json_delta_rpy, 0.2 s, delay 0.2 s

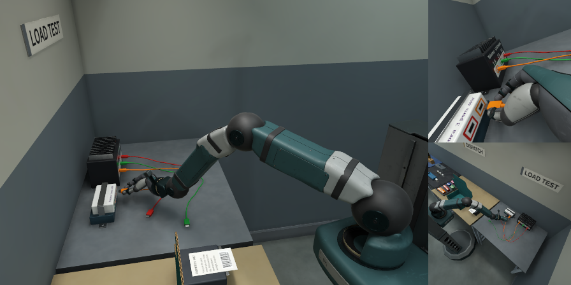R 528 -644 51, 87 -26 -42, -29 -96 -1, 6, tips 15 32 124, 16 62 125, 7 44 66. Base. Camera 580 383 705, -32 -84 -43, -93 36 0

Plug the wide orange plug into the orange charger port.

{"arm": {"position": {"x": 1.3, "y": 0.0, "z": 1.4}, "rotation": {"roll": 1.1, "pitch": 1.1, "yaw": 0.0}, "grip": 0.02}}
